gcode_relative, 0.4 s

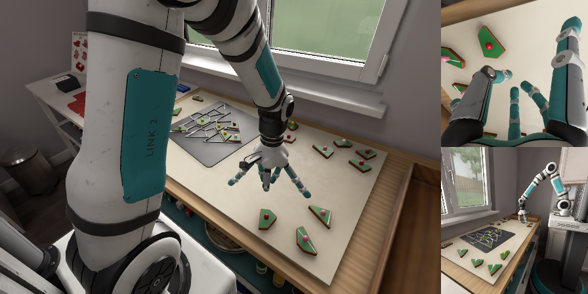R 465 8 83, -8 -3 -100, 91 41 -9, 25, tips 0 -20 146, 105 -34 136, 12 17 147, -12 17 147, -112 -36 130. Base. Camera 44 -211 613, 56 53 -63, 64 -76 -7

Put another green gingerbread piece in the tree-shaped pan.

G91 G1 X-40.8 Y-100.5 Z-1.6 A0.3 B-0.4 C-28.8 S24.8
